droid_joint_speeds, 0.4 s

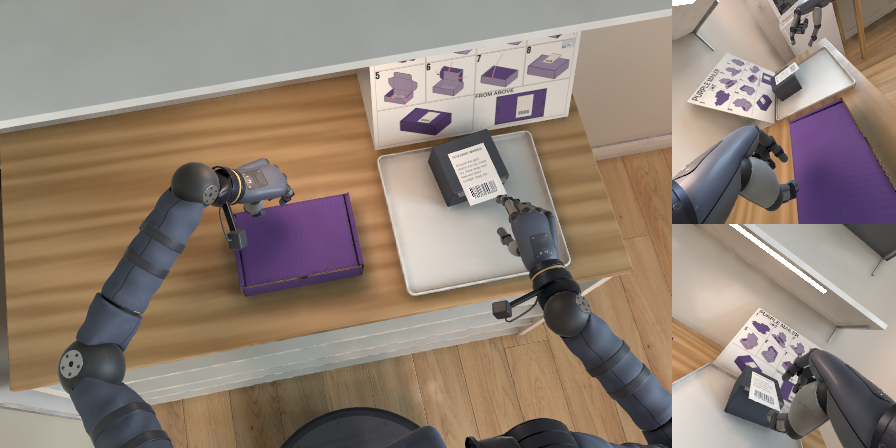R joints -34 56 19 133 4 -31 60, 476 -360 945, 64 7 -76, 77 -6 64, 29, tips 15 16 124, 15 78 125, 6 44 74, -10 40 66, -21 40 60. L joints 72 26 -66 77 89 -68 -31, 600 38 939, 1 -1 -100, -25 97 -1, 17, tips 15 -24 124, 15 -69 126, 6 -44 74, -10 -40 66, -21 -39 60. Torso joints 665. Base. Camera 152 39 2115, 31 -9 -95, -25 -97 1

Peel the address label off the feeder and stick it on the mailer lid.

[0.17, -0.81, -0.30, -0.10, -1.07, 0.25, -0.35, 0.70, 0.000, 0.000, 0.000, 0.000, 0.000, 0.000, 0.000, 0.000, 0.000, 0.000, 0.000, 0.000, 0.000, 0.000, 0.000, 0.08, -0.17, 0.08, -0.54, 0.28, -0.33, -0.77, 0.82, 0.000, 0.000, 0.000, 0.000, 0.000, 0.000, 0.000, 0.000, 0.000, 0.000, 0.000, 0.000, 0.000, 0.000, 0.000, 0.000, 0.000, 0.000, 0.000]
